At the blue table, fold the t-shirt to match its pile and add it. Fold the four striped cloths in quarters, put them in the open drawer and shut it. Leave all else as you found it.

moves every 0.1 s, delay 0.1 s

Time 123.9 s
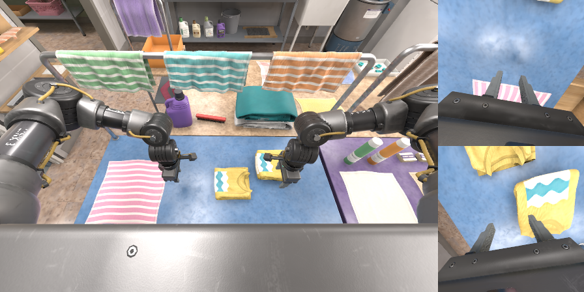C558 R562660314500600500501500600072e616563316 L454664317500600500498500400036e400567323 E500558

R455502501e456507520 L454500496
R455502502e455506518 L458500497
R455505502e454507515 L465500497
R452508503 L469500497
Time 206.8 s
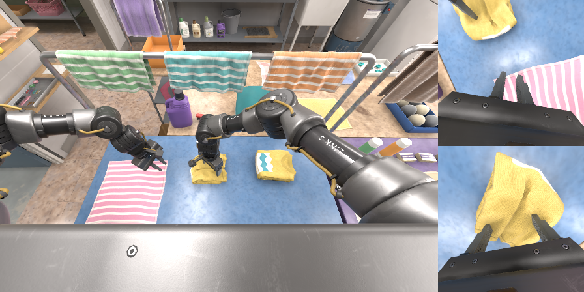C558 R492681334500600500430500571085e540576324 L439662327526597500451513414023e372566304 E500558

R500502500
R500502500
R500502500
R500503500
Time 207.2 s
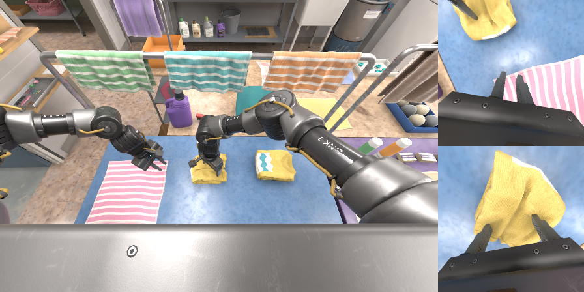C558 R492682334500600500430500571085e540576323 L439662327526597500451513414023e372566304 E500558

hold
R500502499
R500502499
R500502500
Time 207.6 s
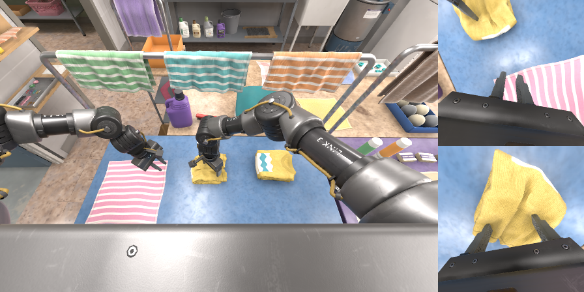C558 R492683334500600500430500571085e540577323 L439662327526597500451513414023e372566304 E500558

R500502500
hold
hold
hold
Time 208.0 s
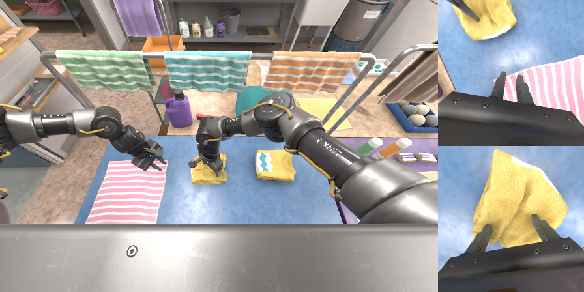C558 R492684334500600500430500571085e540577323 L439662327526597500451513414023e372566304 E500558

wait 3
R501501500
R501501500500501500500
R501501498500505500500
R501501496500509500500
R501501493500512500500
R502501492500512500500
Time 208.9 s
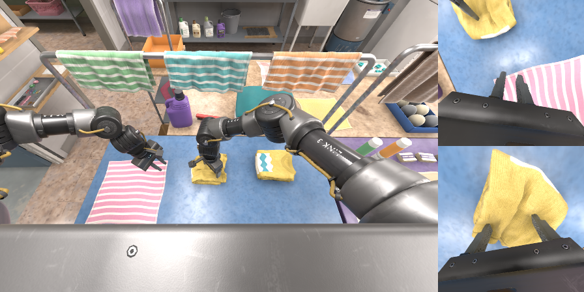C558 R492684333500600500436500577085e540578323 L439662327526597500451513414023e372566304 E500558

R502501492500512500500
R502501492500512500500
R502501491500512500500
R502501490500513500500
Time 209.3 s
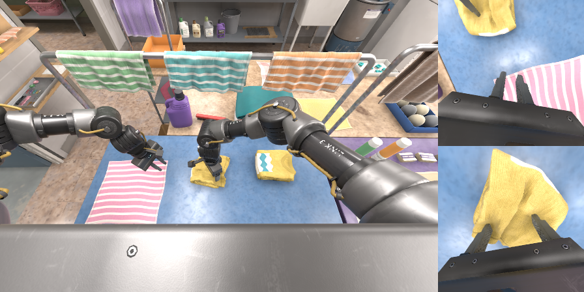C558 R493684330500600500450500587085e543580323 L439662327526597500451513414023e372566304 E500558

R502501489500513500500
R502501489500512500500
R503501488500512500500
R503501489500512500500
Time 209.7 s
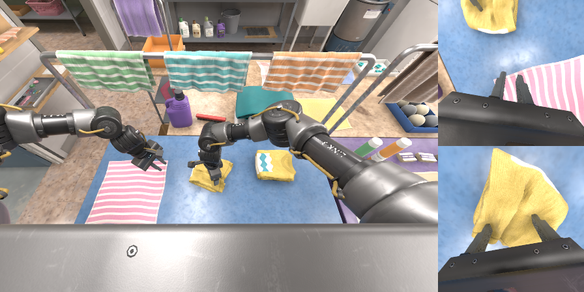C558 R494684326500600500466500594085e545583322 L439662327526597500451513414023e372566304 E500558

R503501488500512500500
R503501487500512500500
R503501487500512500500
R502501487500512500500
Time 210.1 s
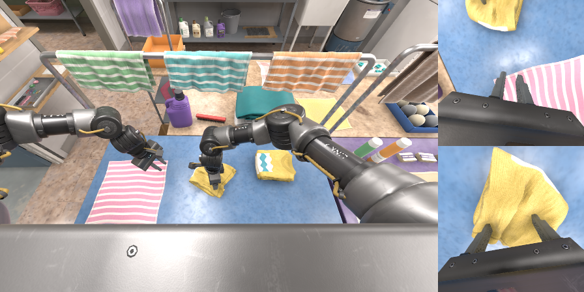C558 R495684321500600501483499599085e548585321 L439662327526597500451513414023e372566304 E500558

R503501487499513500500
R503501486499513500500
R503501486500512500500
R503501486500512500500
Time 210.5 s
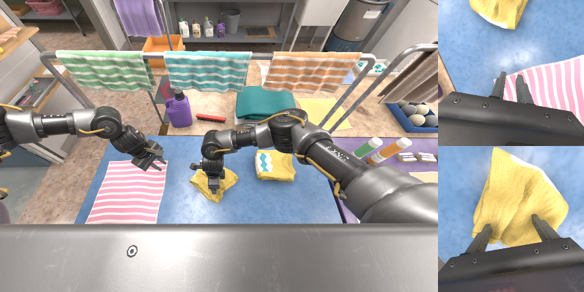C558 R496684316500600500501500600085e550588321 L439662327526597500451513414023e372566304 E500558

R503501486500512500500
R503501487500512500500
R503501487500512500500
R503502487500513500500
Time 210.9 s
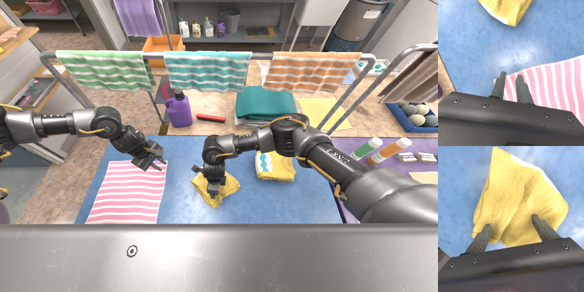C558 R497684310500600501518499598085e552591319 L439662327526597500451513414023e372566304 E500558

R503501487499512499500
R503501488500512499500
R502501488500512500500
R502501488500512500500
